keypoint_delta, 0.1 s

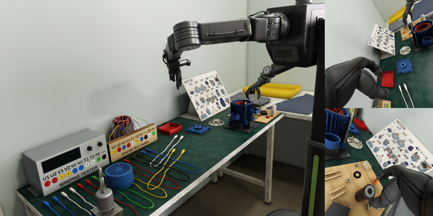R 580 513 1738, 0 100 0, -95 0 31, 49, tips 13 9 104, 20 70 106, 6 70 105, -8 34 55, -19 34 49. L 60 304 1357, 0 100 0, -15 0 -99, 44, tips 13 -11 105, 20 -68 105, 5 -68 105, -8 -34 55, -18 -33 50. Base. Camera 627, -2 29 96, 100 8 0

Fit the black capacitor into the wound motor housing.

R500505500495500501504500498t500500500i500501500m500500500r500500500l500500500 L500500500501500504499500495t500500500m501501500r500500500l500500499
